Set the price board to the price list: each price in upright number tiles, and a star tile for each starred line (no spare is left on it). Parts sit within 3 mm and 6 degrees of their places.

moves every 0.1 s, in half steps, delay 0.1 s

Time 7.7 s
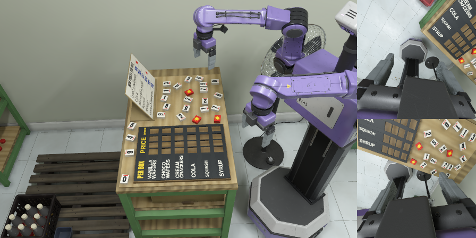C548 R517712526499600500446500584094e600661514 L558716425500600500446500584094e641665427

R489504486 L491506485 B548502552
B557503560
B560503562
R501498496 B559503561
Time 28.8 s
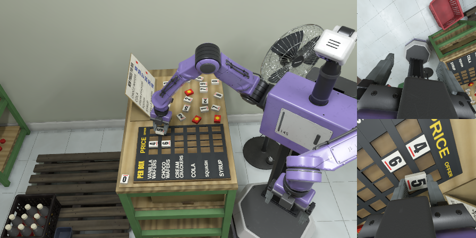C548 R465797500488599497403489522043e519675486 L568717356500600500423500563094e644661392

R516526489500470502500
R505516495
hold
hold
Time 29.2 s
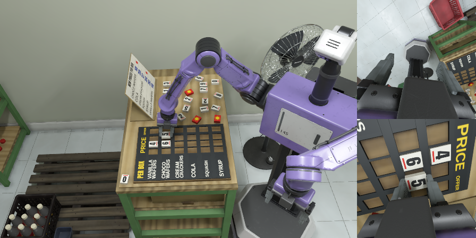C548 R470801497487599495401487499043e519674492 L568717356500600500423500563094e644661392

hold
hold
hold
R498512500
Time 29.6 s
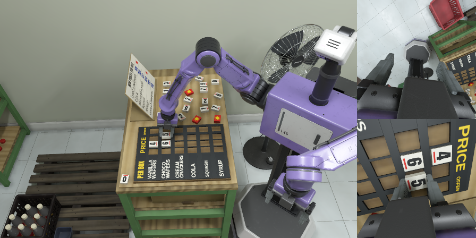C548 R470801497487599494401487499043e519674492 L568717356500600500423500563094e644661392

R498520500
R498524500
R498522500
R500516500
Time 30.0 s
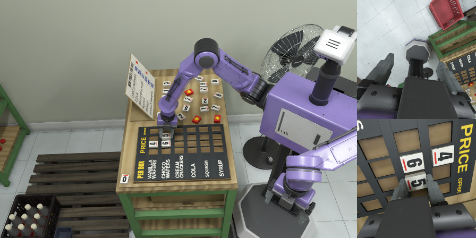C548 R470804497487599494401487499043e518676492 L568717356500600500423500563094e644661392

R500512500
hold
hold
hold
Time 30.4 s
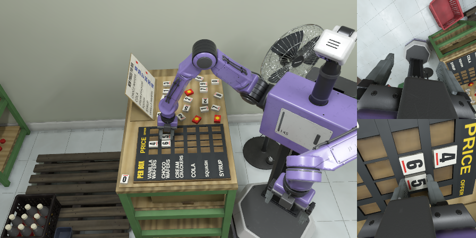C548 R470806497487599494401487499043e516677493 L568717356500600500423500563094e644661392

hold
R500502502500500500511
hold
hold
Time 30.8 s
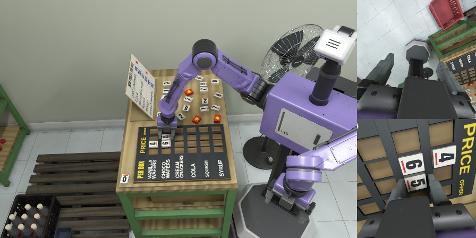C548 R470806497487599494401487499054e516677493 L568717356500600500423500563094e644661392

hold
R504500501500502500500
R505482503500506500500
R506462511498514498500
R500446533497540495500
